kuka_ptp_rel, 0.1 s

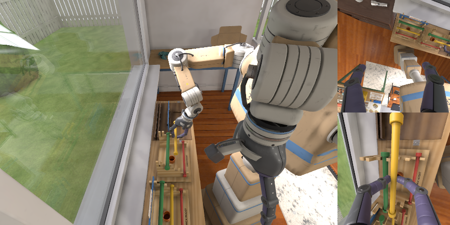R joints 88 26 -120 120 -73 -38 24, 363 -248 1048, 37 -12 -92, -88 29 -38, 9, tips 0 -13 146, 0 13 146. L joints 155 4 -147 74 -80 73 -140, 389 240 1462, 0 0 -100, 0 -100 0, 126, tips 0 75 146, 0 -74 147. Torso joints 734. Base. Camera 562 361 1800, -19 -72 -67, -95 30 -4

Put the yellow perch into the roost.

R: PTP_REL {A1 -1.02, A2 -3.72, A3 -0.29, A4 -3.78, A5 0.56, A6 0.37, A7 0.28}
R: GRIP(0.0)
L: PTP_REL {A1 -0.04, A2 0.03, A3 0.12, A4 0.02, A5 -0.04, A6 -0.09, A7 0.06}
